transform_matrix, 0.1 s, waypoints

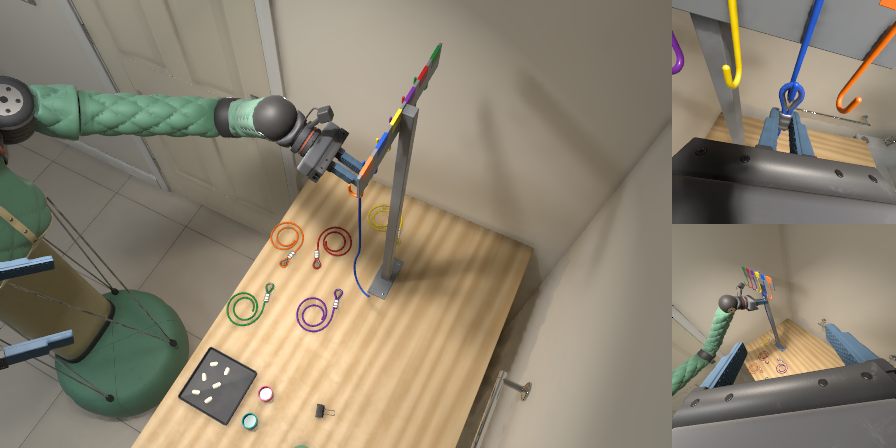R 711 -120 1742, 58 73 -36, 80 -60 6, 110. L 945 367 1506, 92 -4 -39, -4 -100 0, 15. Camera 1164 -190 2390, -22 44 -87, 91 42 -2
right matrix: 0.174 0.795 0.581 0.711 0.326 -0.603 0.728 -0.120 0.929 0.063 -0.364 1.742; gripper: 0.110
left matrix: 0.391 -0.045 0.919 0.945 -0.017 -0.999 -0.041 0.367 0.920 0.000 -0.391 1.506; gripper: 0.015

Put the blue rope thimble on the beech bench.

right matrix: 0.173 0.795 0.581 0.712 0.325 -0.603 0.729 -0.120 0.930 0.063 -0.363 1.742
left matrix: 0.587 -0.044 0.808 0.934 -0.023 -0.999 -0.038 0.367 0.809 0.004 -0.588 1.515; gripper: 0.000
